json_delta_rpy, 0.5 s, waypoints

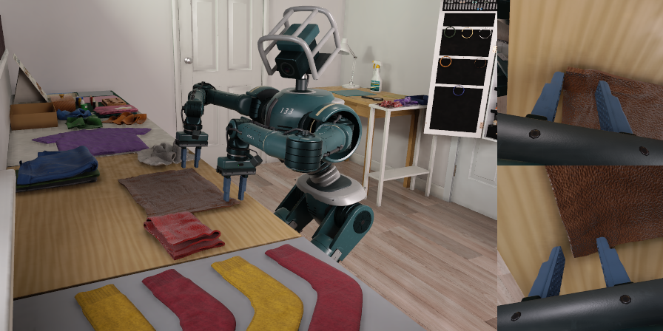R 343 -247 830, 10 -1 -99, 99 0 10, 39. L 339 118 830, 11 2 -99, 99 1 11, 39. Base. Camera 904 1275 1337, -45 -84 -30, -88 47 1

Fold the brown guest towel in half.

{"right": {"position": {"x": 3.1, "y": 2.2, "z": 46.3}, "rotation": {"roll": 0.0, "pitch": 4.2, "yaw": 0.0}, "grip": 0.43}, "left": {"position": {"x": 4.1, "y": -1.3, "z": 45.5}, "rotation": {"roll": 0.2, "pitch": 4.6, "yaw": 0.0}, "grip": 0.40}, "base": {"forward": 0.0, "left": 0.1, "turn_left": 0.0}}
